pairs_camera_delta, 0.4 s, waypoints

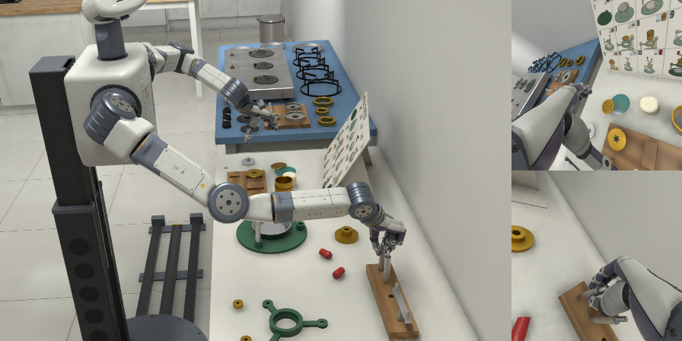R 341 211 1616, 4 88 46, 84 -28 46, 8, tips 15 34 124, 23 57 125, 6 56 125, -10 40 62, -21 40 55. L 19 -117 2102, 4 88 47, -67 37 -64, 96, tips 15 28 114, 21 -122 114, 4 -123 115, -12 -122 112, -29 -119 91. Base. Camera 1047, -4 -88 -47

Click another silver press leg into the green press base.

R: position x=+0 y=-10 z=-5 grip=-8 thumb thumb_x=+1 thumb_y=+13 thumb_z=-4 index index_x=-1 index_y=-5 index_z=-2 middle middle_x=+0 middle_y=-7 middle_z=-3 ring ring_x=-1 ring_y=+1 ring_z=-4 little little_x=+0 little_y=+0 little_z=-3 | L: thumb thumb_x=+0 thumb_y=+0 thumb_z=+0 index index_x=+0 index_y=+0 index_z=+0 middle middle_x=+0 middle_y=+0 middle_z=-1 ring ring_x=+0 ring_y=+0 ring_z=+0 little little_x=+0 little_y=-1 little_z=-1 | base forward=+0 left=+0 turn_left=+0.0
